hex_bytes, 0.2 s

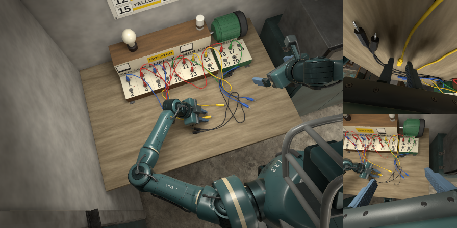R 257 792 416, -24 84 48, 84 -7 54, 110. L 61 1171 397, 65 76 5, -9 1 100, 28. Base. Camera 2051, -7 94 33, 100 8 0

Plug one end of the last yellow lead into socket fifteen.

800800800800800800000823806829800800800BE7800800800
